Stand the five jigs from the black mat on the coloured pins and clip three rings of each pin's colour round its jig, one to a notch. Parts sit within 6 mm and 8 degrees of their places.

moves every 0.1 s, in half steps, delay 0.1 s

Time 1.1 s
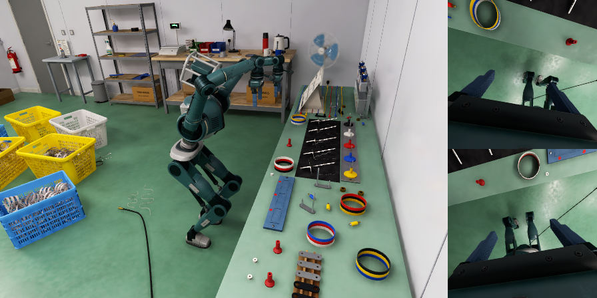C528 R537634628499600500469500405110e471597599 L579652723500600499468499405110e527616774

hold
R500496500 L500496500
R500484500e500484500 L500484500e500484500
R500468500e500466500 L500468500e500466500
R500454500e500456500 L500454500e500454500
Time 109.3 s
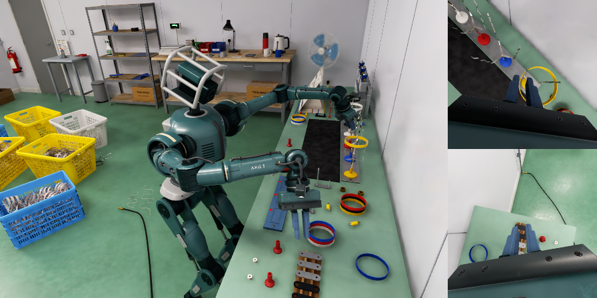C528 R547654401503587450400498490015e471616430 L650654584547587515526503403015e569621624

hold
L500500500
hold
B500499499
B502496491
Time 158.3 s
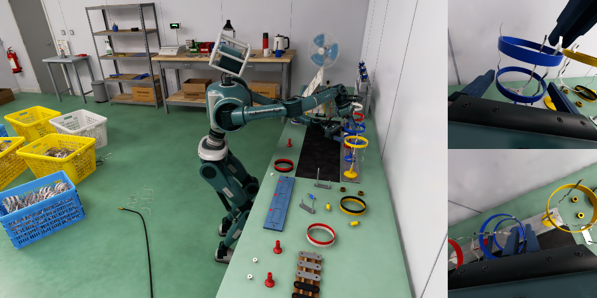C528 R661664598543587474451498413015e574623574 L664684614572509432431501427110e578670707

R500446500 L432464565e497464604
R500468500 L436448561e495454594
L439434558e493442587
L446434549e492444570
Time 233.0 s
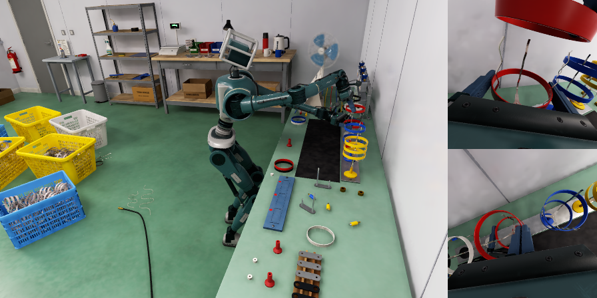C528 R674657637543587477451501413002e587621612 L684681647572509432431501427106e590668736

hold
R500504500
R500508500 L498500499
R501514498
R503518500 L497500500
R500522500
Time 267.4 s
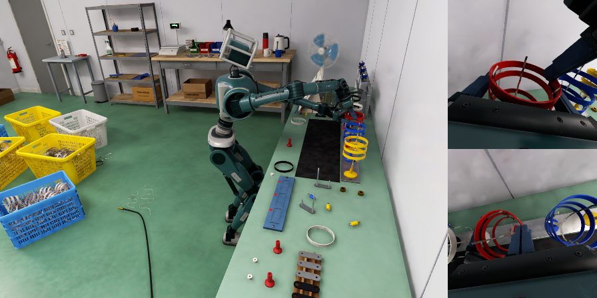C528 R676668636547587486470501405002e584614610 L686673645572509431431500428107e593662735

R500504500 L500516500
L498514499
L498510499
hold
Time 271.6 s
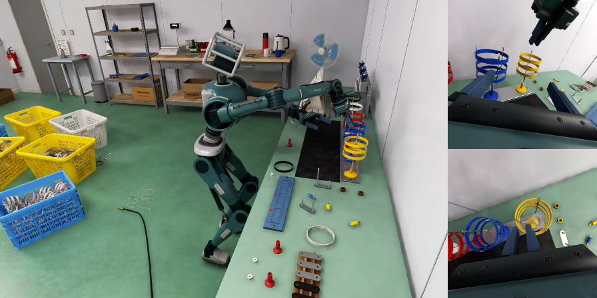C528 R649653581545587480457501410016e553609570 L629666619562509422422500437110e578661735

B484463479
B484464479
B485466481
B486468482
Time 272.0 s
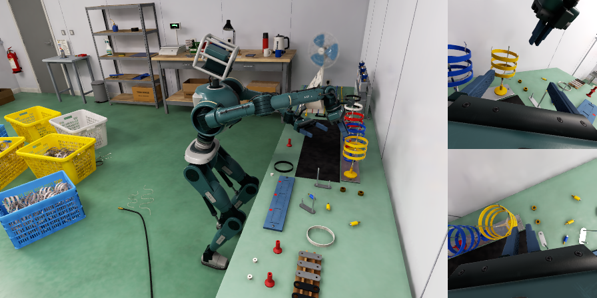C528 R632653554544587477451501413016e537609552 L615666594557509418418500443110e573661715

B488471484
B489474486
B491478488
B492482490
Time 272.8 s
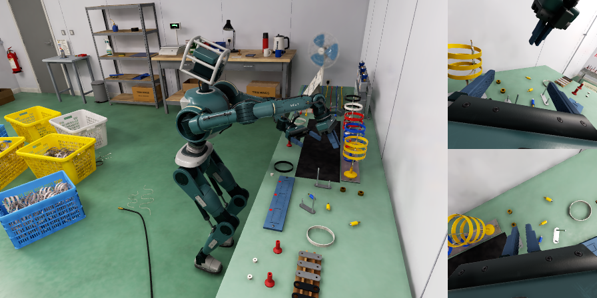C528 R614653530542587474446501416016e518609532 L599666571551509415414500448110e565661693

hold
hold
hold
hold
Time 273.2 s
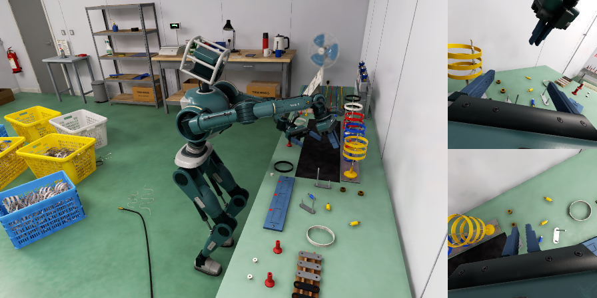C528 R614653530542587474446501416016e518609532 L599666571551509415414500448110e565661693

hold
R490512484500502500507
R479526463500506500500
R465542437500510500500
R455552424500512500500
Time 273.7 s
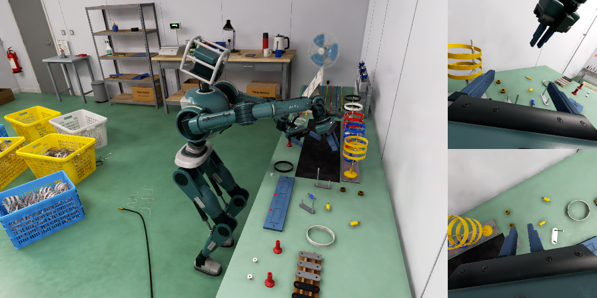C528 R612656527541587473444501417023e516610529 L599666571551509415414500448110e565661693

R449558415500512500500e456514440
R450560414500512500500e457514446
R450558414500512500500e456516450
R450560414500514500500
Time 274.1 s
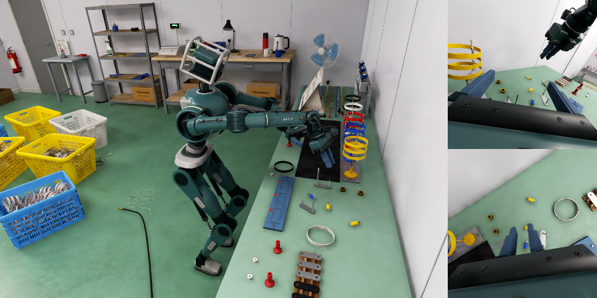C528 R602667510539587470437501422023e507613517 L599666571551509415414500448110e565661693

R449558415500514500500
R449560413499514502500
R450560414499512502500
R452558415500512500500e466522472
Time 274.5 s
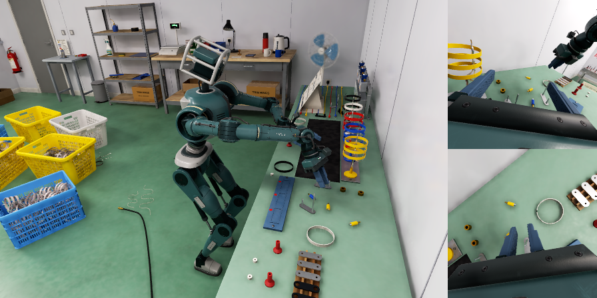C528 R592680492536587466430500429023e498618508 L599666571551509415414500448110e565661693

R449558415500512500500
R449558415498514499500
R448560414500514500500
R451556417500512500500e470542479
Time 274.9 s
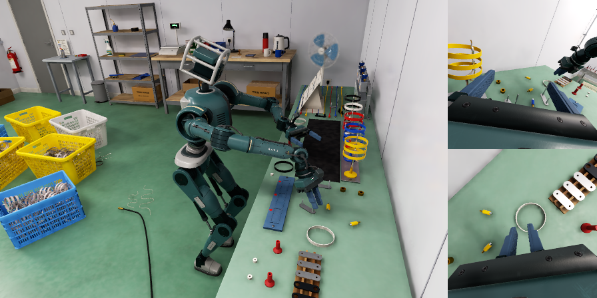C528 R581692475532587462424500435023e492624502 L599666571551509415414500448110e565661693

R462544434500510500500
R473534452499508502500
R487516475
hold
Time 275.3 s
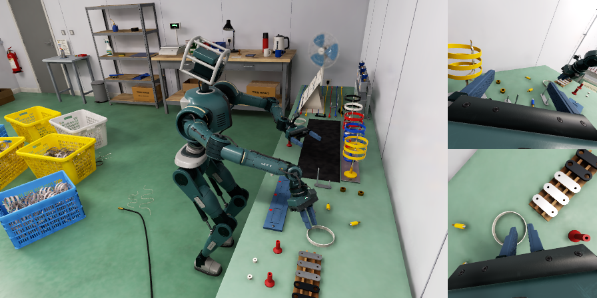C528 R573701461530587460419500441023e487631499 L599666571551509415414500448110e565661693

hold
hold
R500500500
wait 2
R503514500
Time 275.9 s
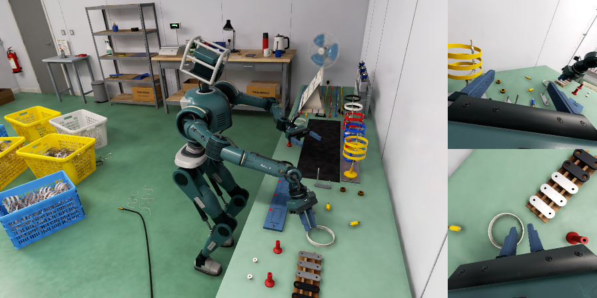C528 R572703459529587459419500442023e487631499 L599666571551509415414500448110e565661693

R504530498
R508546497
R510552495
R510552495
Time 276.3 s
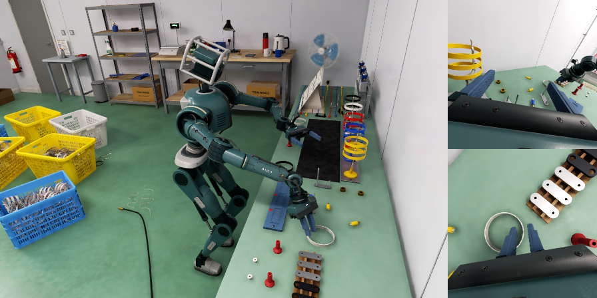C528 R573709459529587460419500442023e489634500 L599666571551509415414500448110e565661693

R507544492
R505530494
R503520497
R503510500501500498500
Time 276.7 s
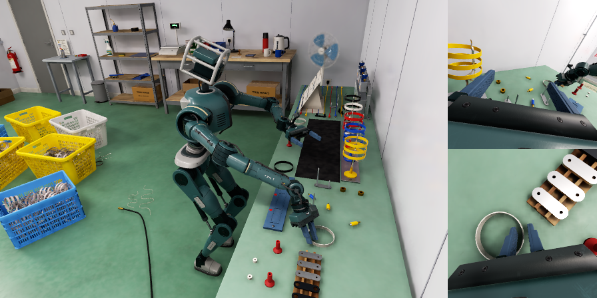C528 R574717457529587459419499442023e493640502 L599666571551509415414500448110e565661693

hold
hold
R498498499500500500478
hold
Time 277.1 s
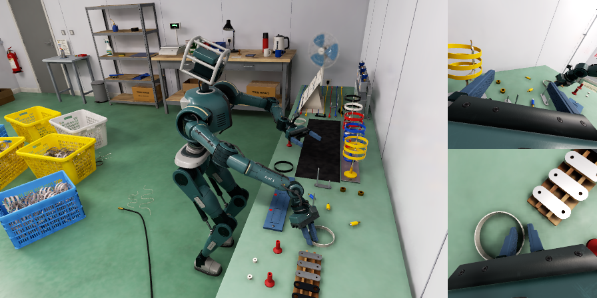C528 R575718457529587460419500442022e494641502 L599666571551509415414500448110e565661693

R500500500
hold
hold
hold
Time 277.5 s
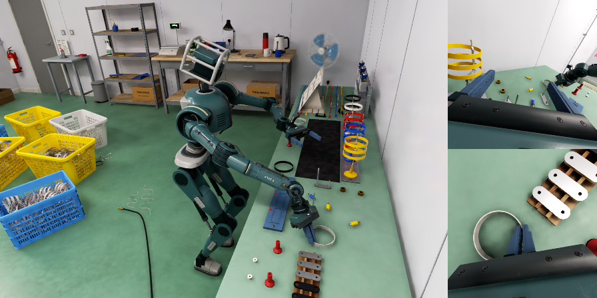C528 R574718457529587460419500442005e493641502 L599666571551509415414500448110e565661693

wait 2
R500486500 L500498506
R500470503e495476496 L502498510500498500500
R502446513 L502496513
R507430525 L501498511
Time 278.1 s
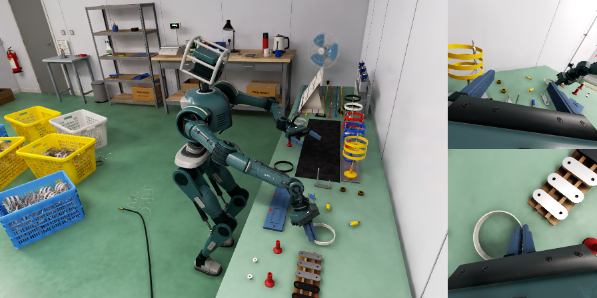C528 R575714458529587460419500442005e493639502 L600666572552509415415500448110e565661693

R513418543499498502500 L501498508
R515414556499496502500
R517412565
R517412568502496501500e498452506
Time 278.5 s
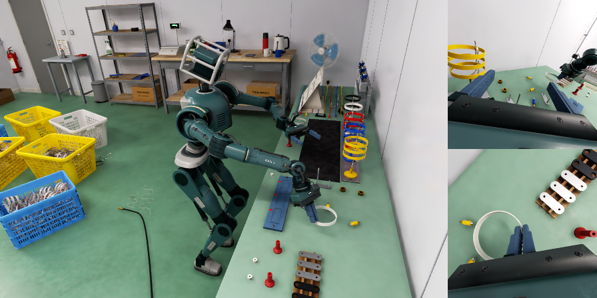C528 R577697467530587460420500440005e490630500 L600666574552509415415500448110e565660695

R519414570502496501500e504450511
R519416572500496500500
R519424578500496500500
R522434584500496500500
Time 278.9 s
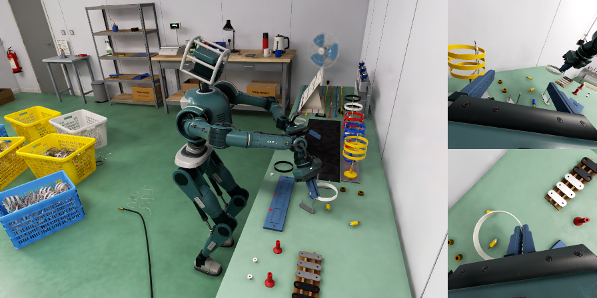C528 R581679482531587461422500438005e490620502 L600666574552509415415500448110e565660695

R526446592500496503500
R526458597499494502500e532468531
R528462604500494500500e535466536
R527464603500494500500e538472539
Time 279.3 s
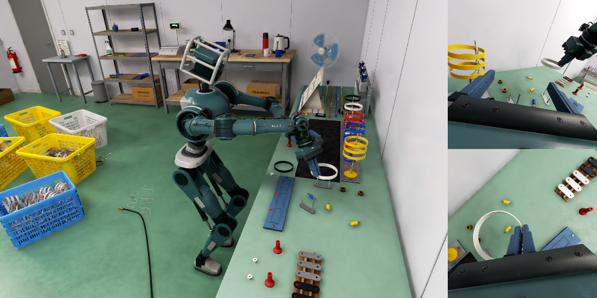C528 R587669502531587462424499435004e496614507 L600666574552509415415500448110e565660695

R528464604502494501500e542476543
R530464606502494501500e543476548
R528464604500494500500e543478551
R527466606500494500500e542480555
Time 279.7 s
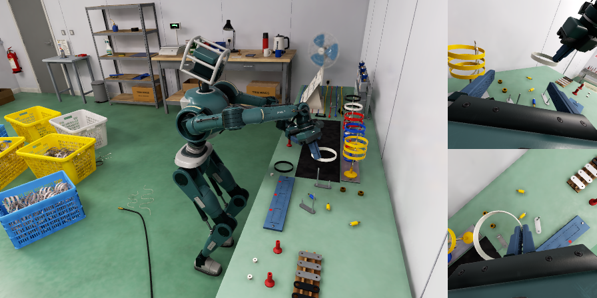C528 R593661524532587464427499432004e504608516 L600666574552509415415500448110e565660695

R527466603500494500500e542480561
R526466600500494500500
R521472582500496500500
R517480560
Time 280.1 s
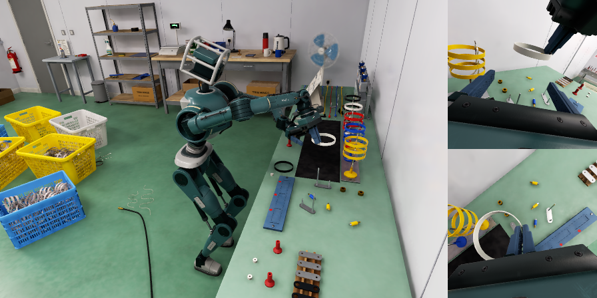C528 R598654545534587465430498429004e513604528 L600666574552509415415500448110e565660695

R509490529500498500500
hold
R500500500
hold
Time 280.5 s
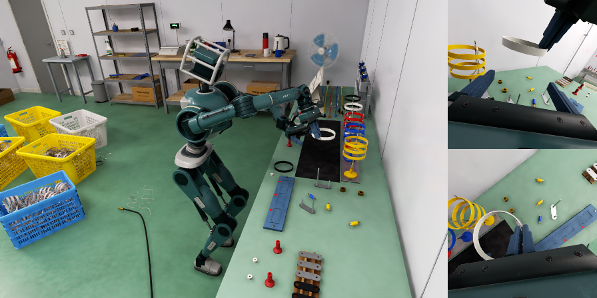C528 R600652551534587465430498428004e516603534 L600666574552509415415500448110e565660695

hold
hold
L502500501
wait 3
B500501500
B501503501
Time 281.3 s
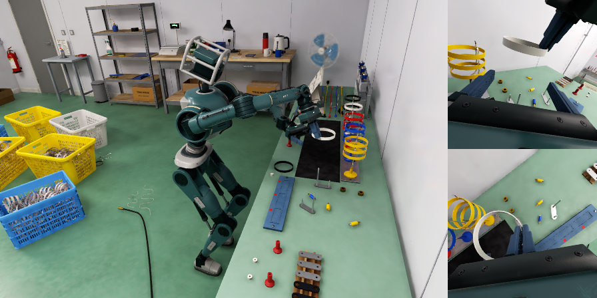C528 R600652551534587465430498428004e516603534 L600666574552509415415500448110e565660695

B502506502
B503509503
B504512504
B505516505
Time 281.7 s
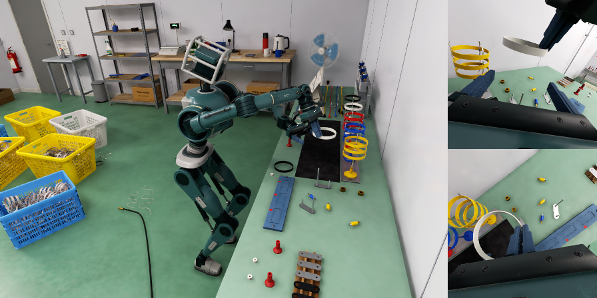C528 R602652554534587465431498428004e518603536 L602666577553509416415500447110e566660697

B506519506
B507522507
B507524509
B508526509
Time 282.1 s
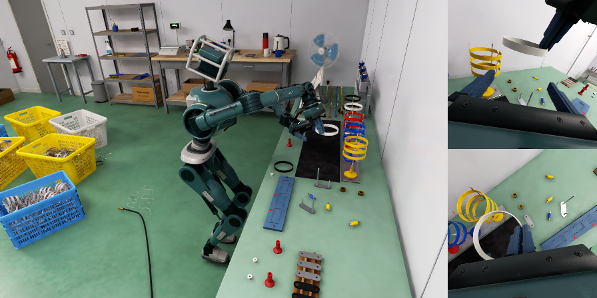C528 R608652562535587466432498427004e524603543 L607666585554509416416500446110e569660705

B509529510
B510531510
L502502501 B510533511
B511535512
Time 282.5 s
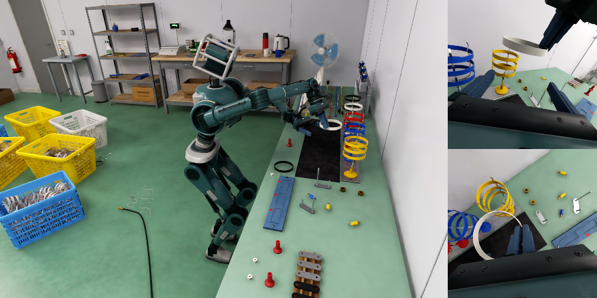C528 R618652578536587467434498425004e533603555 L617666601557509418418500443110e574660718

B511537513
B512538513
B512540513
B512540513
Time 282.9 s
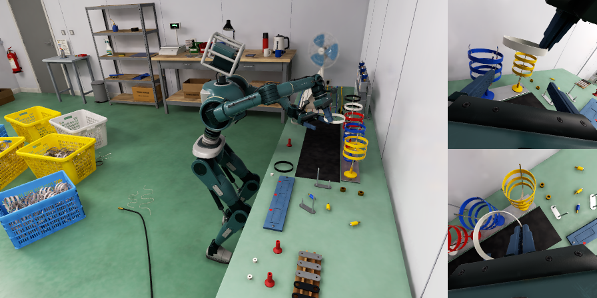C528 R629652597537587468437498422004e545603570 L627666620560509420420500440110e580661735

B512540514
B513541514
B513541514
B512541514
